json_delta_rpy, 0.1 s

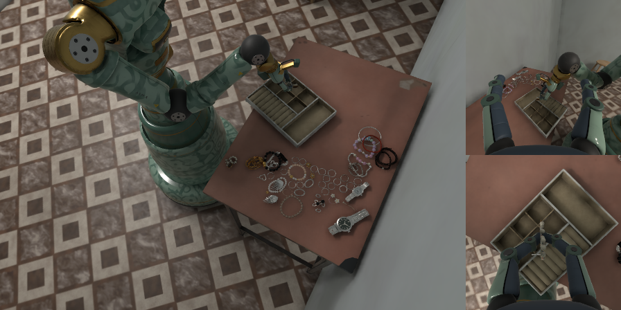R 418 103 90, 43 25 -86, 49 -87 -1, 0, tips 0 -5 95, 0 2 95. L 353 237 284, 39 -92 -7, -92 -39 -4, 83, tips 0 50 96, 0 -49 97. Camera 607 -375 822, -28 29 -91, 86 50 -11

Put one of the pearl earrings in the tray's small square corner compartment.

{"right": {"position": {"x": -8.8, "y": 14.3, "z": -8.4}, "rotation": {"roll": -0.7, "pitch": 1.3, "yaw": -0.8}}}
